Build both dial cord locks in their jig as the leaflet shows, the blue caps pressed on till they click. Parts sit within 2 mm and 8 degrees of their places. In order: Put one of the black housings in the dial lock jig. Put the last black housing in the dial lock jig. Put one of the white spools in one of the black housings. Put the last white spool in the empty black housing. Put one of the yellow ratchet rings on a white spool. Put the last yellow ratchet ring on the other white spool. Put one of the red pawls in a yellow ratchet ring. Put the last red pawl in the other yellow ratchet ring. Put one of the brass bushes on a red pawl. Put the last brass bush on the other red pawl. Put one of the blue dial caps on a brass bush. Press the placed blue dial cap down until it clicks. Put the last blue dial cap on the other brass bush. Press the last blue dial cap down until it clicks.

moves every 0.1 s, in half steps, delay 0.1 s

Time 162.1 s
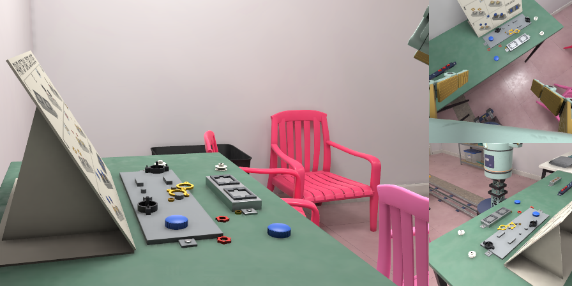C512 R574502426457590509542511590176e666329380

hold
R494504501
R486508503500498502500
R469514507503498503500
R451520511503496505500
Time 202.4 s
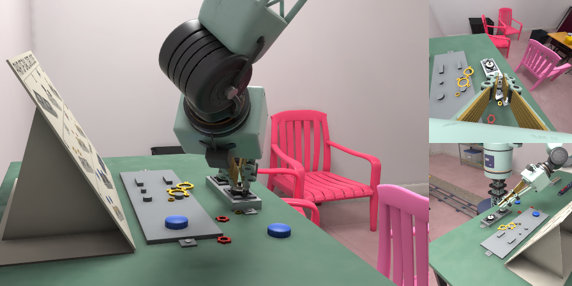C512 R514557463518561577597501476015e575418379

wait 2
R500490498
R498478500
R491458506500496500500
R481450515500490500500
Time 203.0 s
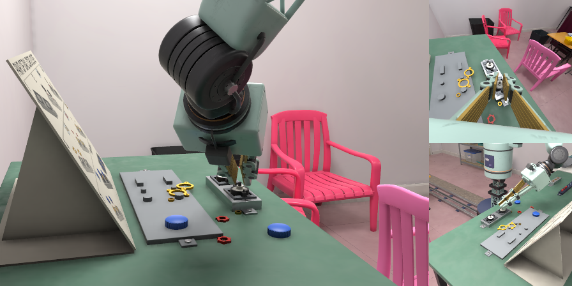C512 R513553463518561577597501477015e576414379

R461464528500480500500
R441490539498470500529
R429508548498466499500
R428512550500464500500
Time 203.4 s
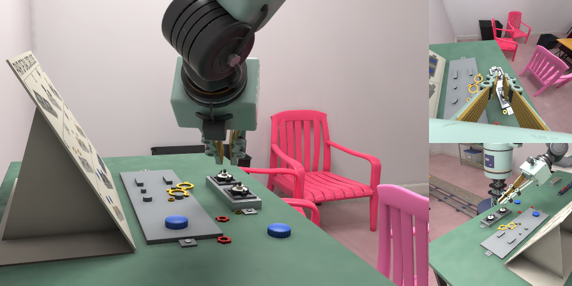C512 R504548470506562579600500492016e578412382

R429516548500464502500
R440524541500466502500
R457532527499474502500
R477538516499484504500
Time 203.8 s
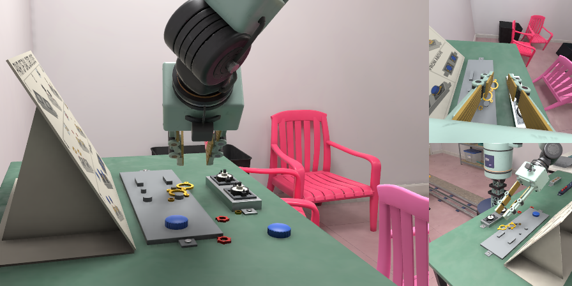C512 R491551479490562578599498514044e578416388

R491532506501492504500
R496518501
R498508499
R500506500
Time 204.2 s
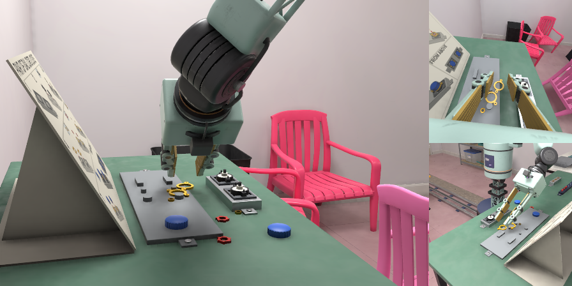C512 R488557480486562578598500518044e578419390

hold
hold
hold
hold
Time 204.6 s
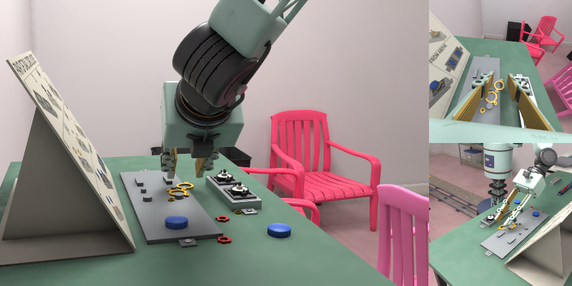C512 R488557480485562577598500519044e578419390

hold
R500502498500500500497
R500506498
R500508500
R500508500
R500512500
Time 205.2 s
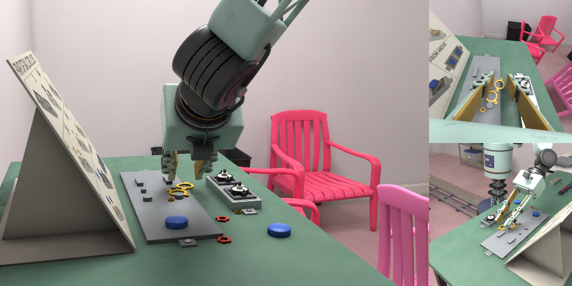C512 R488559480485562577598500519041e577420390

R500516500
R500516500
R500510500
hold
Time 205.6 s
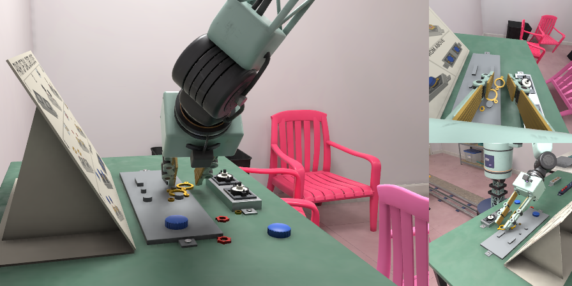C512 R488561480485562577598500519041e577422390

hold
R500500500500500500460
hold
hold
hold
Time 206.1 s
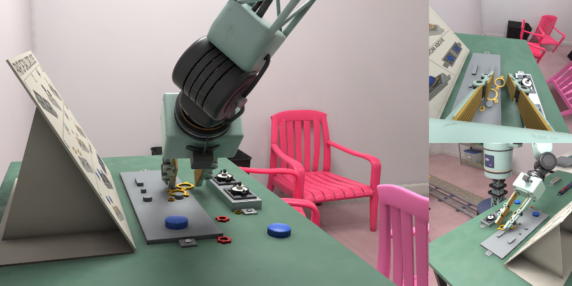C512 R488562480485561577598500519037e576422390

hold
hold
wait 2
R500490500
R500478500
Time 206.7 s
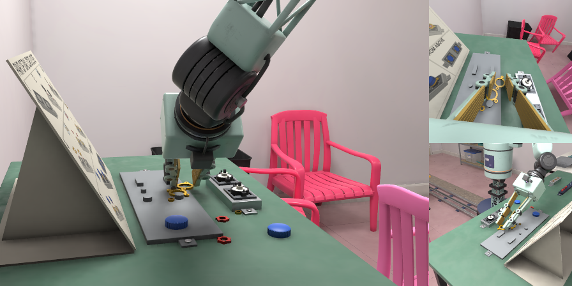C512 R488561480485561578598500519032e577422390

R504458501500498500500
R513448503500494500500
R530450507498486500500
R546460512498478499500
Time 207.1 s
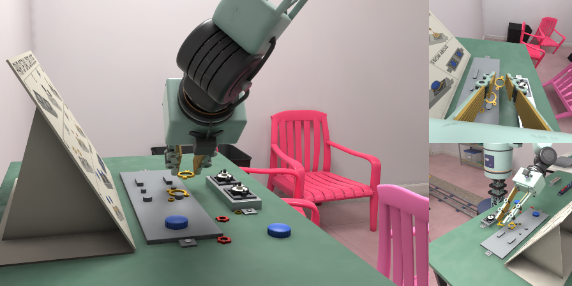C512 R490553480482561577597501522032e581411390

R557478515500472498500
R559490515500470498500
R559500515498472499500
R555504514498474499500
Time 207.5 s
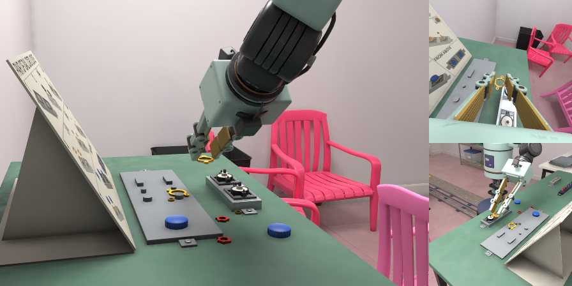C512 R501548483467561572591500542032e591398398

R539516509498482499500
R522530505498490499500
R507528503
R500516502
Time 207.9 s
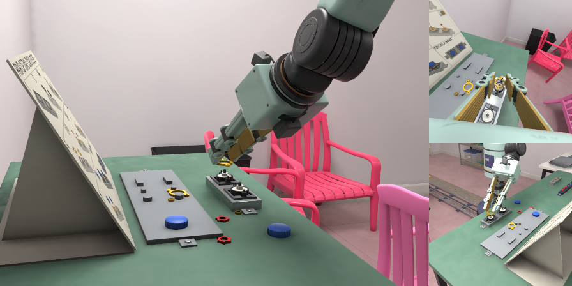C512 R509552485459562567585500552032e594397404

R500508500
R500506500
hold
hold
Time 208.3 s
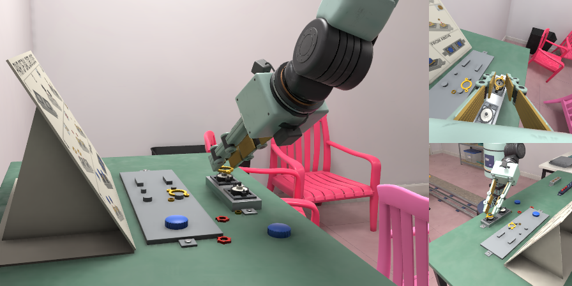C512 R509554485459562567586500552032e594398404

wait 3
R500502500
R500506498
R500508498
R500510500
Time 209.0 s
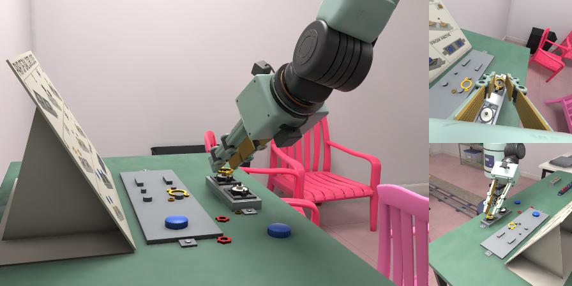C512 R509555485459562567586500552032e593399404

R500510500
R500508500
hold
hold
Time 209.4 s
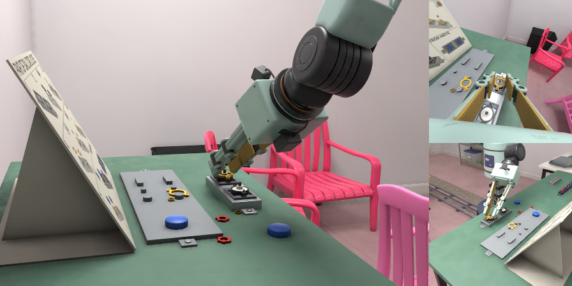C512 R509556485459562567586500552032e593400404

hold
R500500500500500500510
R500502500500500500508
hold
R500500500
hold
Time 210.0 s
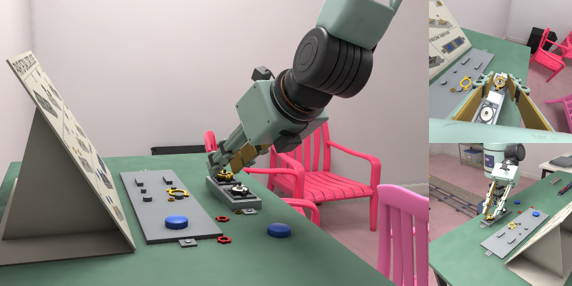C512 R509557485459562567586500552042e593400404

hold
hold
hold
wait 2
R500488500
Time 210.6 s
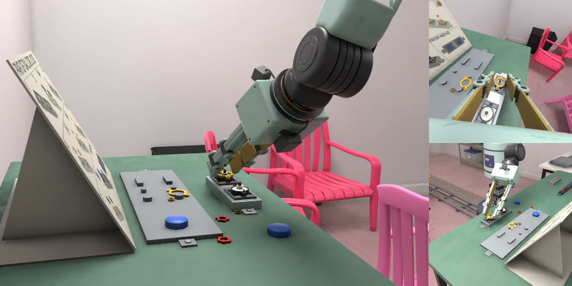C512 R509557485459562567586500552040e593400404

R498476499
R488460491500498500500
R471454480500496500500
R446470463500492500500
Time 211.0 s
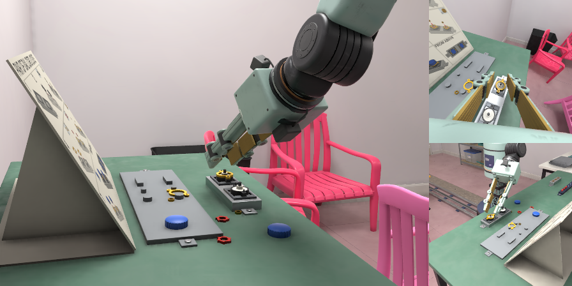C512 R506549483458561567585500553040e595395402

R424494450500490500504
R418516448500488498500
R424522450500488500500
R449530467
